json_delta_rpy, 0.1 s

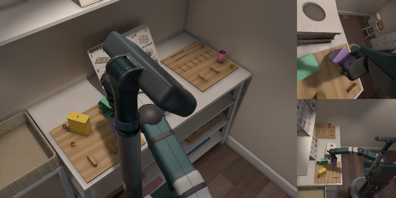R 171 631 918, -32 33 -89, 35 -83 -43, 0, tips 16 39 122, 23 53 116, 4 53 112. Base. Camera -266 -137 1980, 44 53 -73, 77 -64 0

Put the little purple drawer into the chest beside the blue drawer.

{"arm": {"position": {"x": -0.7, "y": -1.1, "z": 14.7}, "rotation": {"roll": 1.4, "pitch": 0.1, "yaw": 1.7}}}
